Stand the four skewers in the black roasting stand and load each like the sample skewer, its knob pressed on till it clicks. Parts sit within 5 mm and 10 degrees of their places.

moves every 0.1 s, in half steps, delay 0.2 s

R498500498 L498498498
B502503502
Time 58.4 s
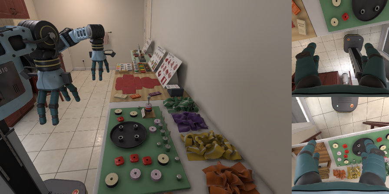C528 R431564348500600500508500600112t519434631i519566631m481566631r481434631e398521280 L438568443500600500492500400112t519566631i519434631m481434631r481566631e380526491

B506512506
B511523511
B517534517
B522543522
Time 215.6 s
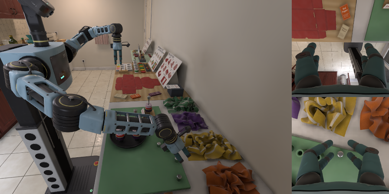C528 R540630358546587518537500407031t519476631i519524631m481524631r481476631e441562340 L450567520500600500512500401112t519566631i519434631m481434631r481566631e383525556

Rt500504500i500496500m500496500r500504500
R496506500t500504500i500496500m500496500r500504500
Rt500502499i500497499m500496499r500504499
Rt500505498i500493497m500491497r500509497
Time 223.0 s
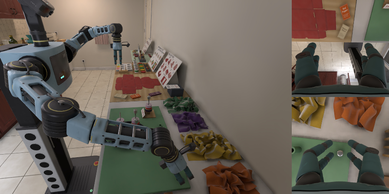C528 R538629336548587512524500403035t519474631i519526631m481526631r481474631e437562334 L450567520500600500512500401112t519566631i519434631m481434631r481566631e383525556

R502530504500500498500t500502500i500498500m500498500r500503500
R500534504t500505499i500492498m500493499r500508498
R500526502t500505500i500495500m500496500r500506500
R496516500m500496500
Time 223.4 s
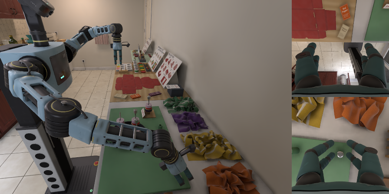C528 R538633336549587512524500403029t519478631i519523631m481523631r481478631e438563335 L450567520500600500512500401112t519566631i519434631m481434631r481566631e383525556

Rt500504501i500497501m500497501r500504501
Rt500503500i500497500m500496500
Rt500501500i500499500m500499500r500502499
R498498502t500504498i500493498m500494498r500508497
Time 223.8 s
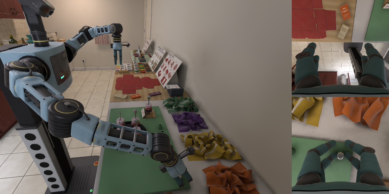C528 R538635337549586512524500403018t519483631i519517631m481518631r481483631e438565337 L450567520500600500512500401112t519566631i519434631m481434631r481566631e383525556

Rt500507497i500489496m500489496r500512495
R498490502t500508497i500488495m500487495r500513495
R496476502t500505498
R484460510500498500500t500495502i500507503m500498500r500499500
R462448525500494502500m500498501r500499501e471460449
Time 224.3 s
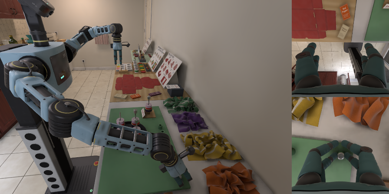C528 R539635337549586512524500403002t519490629i519508628m481517630r481485630e438565337 L450567520500600500512500401112t519566631i519434631m481434631r481566631e383525556

R439442543500488502500
R415438560500482502500t500498501
R403436572500478500500m500497500r500502500
R395436576502476500500r500503499
